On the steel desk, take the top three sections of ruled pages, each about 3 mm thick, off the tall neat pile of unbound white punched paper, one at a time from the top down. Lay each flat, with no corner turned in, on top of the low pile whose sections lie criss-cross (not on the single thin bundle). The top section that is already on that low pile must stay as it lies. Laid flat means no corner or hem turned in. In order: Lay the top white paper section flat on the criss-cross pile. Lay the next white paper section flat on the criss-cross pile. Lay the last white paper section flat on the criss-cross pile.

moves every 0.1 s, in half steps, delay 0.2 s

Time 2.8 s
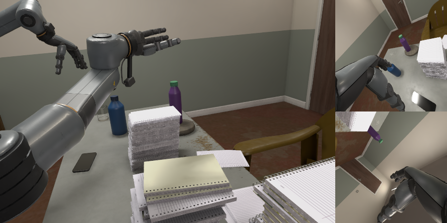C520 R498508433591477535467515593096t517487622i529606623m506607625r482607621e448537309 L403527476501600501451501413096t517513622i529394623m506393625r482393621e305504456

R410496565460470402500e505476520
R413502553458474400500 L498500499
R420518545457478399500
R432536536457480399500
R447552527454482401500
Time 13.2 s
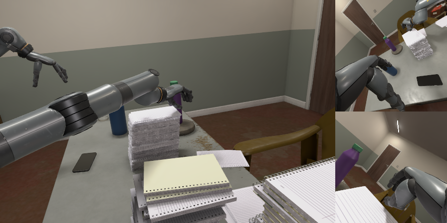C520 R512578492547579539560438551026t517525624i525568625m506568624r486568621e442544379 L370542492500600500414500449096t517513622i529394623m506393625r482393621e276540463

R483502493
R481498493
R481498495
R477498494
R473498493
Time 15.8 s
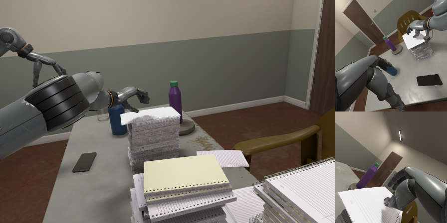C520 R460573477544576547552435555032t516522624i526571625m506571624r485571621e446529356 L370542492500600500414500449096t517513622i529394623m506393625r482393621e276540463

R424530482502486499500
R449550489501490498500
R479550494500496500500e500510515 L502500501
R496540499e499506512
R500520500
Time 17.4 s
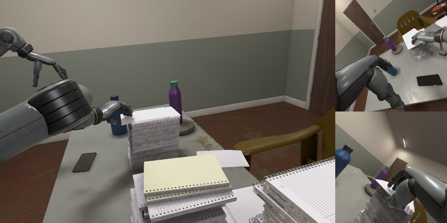C520 R448585475540575553545433559025t517526624i525567625m506568624r486568621e447532357 L370542492500600500414500449096t517513622i529394623m506393625r482393621e276540463

R500496500t500504500i499494500r500495500
Rt500505500i499494500m500495500r500494500
R500496500t500505500i499494500m500495500r500494500
R498496499t500505500i499494500m500495500r501494500
R498494499t500505500i499493499m500495500r501494500
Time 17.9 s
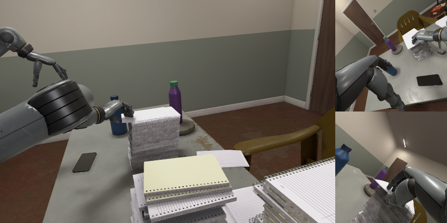C520 R449584475541574553545433559011t517533624i525559625m506561624r486560621e447532357 L370542492500600500414500449096t517513622i529394623m506393625r482393621e276540463

R500490500t500506500i499492499m500495500r501494500
R506478500t500506500i499492499m500495500r501494500
R514464502t500507499i499492498m500495500r501494499
R520446503t500504499m500495500r500495499
R527434501i500496499m500495500
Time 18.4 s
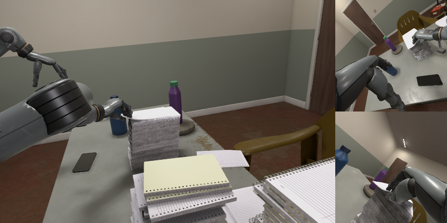C520 R450580475541574553545433559001t516536625i524554626m506554625r487552622e447530355 L370542492500600500414500449096t517513622i529394623m506393625r482393621e276540463

R535430493499508502500t501508498i500496498m500499499
R544432483499518504500t502515496i499493497m500498498
R553436473499528504500t502520494i499489496m500497497
R561440465500532506500t503523492i499487495m500495497
R567442460500536508500e492480490
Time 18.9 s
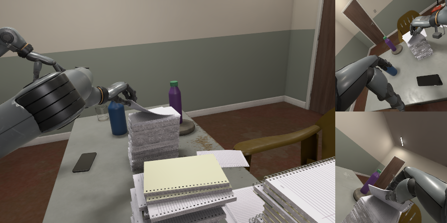C520 R459563473544576549552434555000t516536625i524552625m506552625r487548621e446526350 L370542492500600500414500449096t517513622i529394623m506393625r482393621e276540463

R567446460500536508500
R569458458498536508500
R573474458498536506500
R580488455503534505500
R585502452505532505500
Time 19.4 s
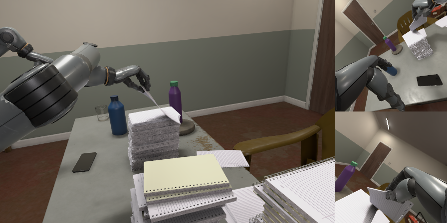C520 R478549461552579532572439534000t515537625i524552625m506552625r487548621e445523348 L370542492500600500414500449096t517513622i529394623m506393625r482393621e276540463

R590516450505532505500
R590526450505530503500
R588530451505528503500
R588532451505530503500
R585530452507530504500e502508509
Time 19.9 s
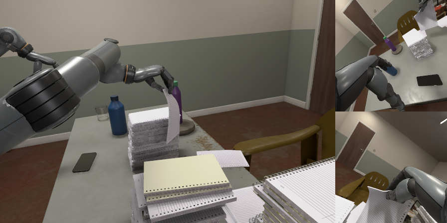C520 R502552447556581519581442508000t515537625i524552625m506552625r487548621e447526346 L370542492500600500414500449096t517513622i529394623m506393625r482393621e276540463

R588530451507528504500
R588530451505528503500
R588532451505530503500
R586532450505530503500
R583532446505530503500
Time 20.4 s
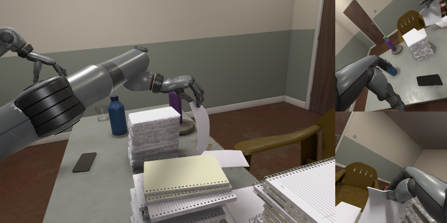C520 R527561433556582509582446482000t515537625i524552625m506552625r487548621e448530351 L370542492500600500414500449096t517513622i529394623m506393625r482393621e276540463

R573532437508528502500
R565534428510530501500
R553536417513530499500
R542536412513530497500
R532534405514530495500
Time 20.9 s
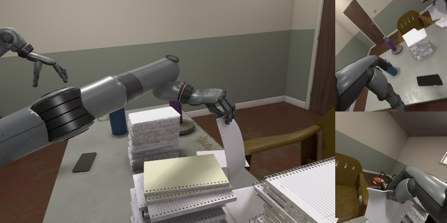C520 R547571416555584499574451455000t515537625i524552625m506552625r487548621e450537355 L370542492500600500414500449096t517513622i529394623m506393625r482393621e276540463

R525532407514528495500
R520530418513524497500
R516524432511520499500
R510516453506514500500
R506510471504510499500
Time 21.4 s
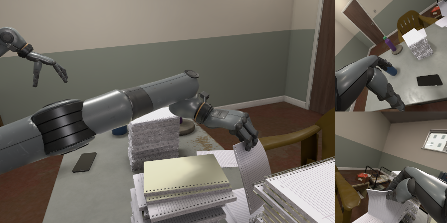C520 R555580391557582496558456432000t515538625i524552625m506552624r487548621e452540346 L370542492500600500414500449096t517513622i529394623m506393625r482393621e276540463

R501504488
hold
hold
hold
hold
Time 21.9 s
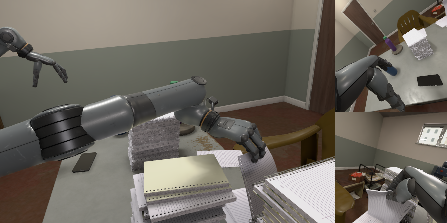C520 R556582386557582494554458427000t515538625i524552625m506552624r487548621e452540345 L370542492500600500414500449096t517513622i529394623m506393625r482393621e276540463

hold
hold
hold
R498498499
hold
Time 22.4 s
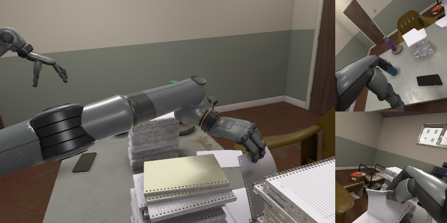C520 R556582386557582494554458427000t515538625i524552625m506552624r487548621e452540345 L370542492500600500414500449096t517513622i529394623m506393625r482393621e276540463

hold
R500500500
hold
hold
R501516504
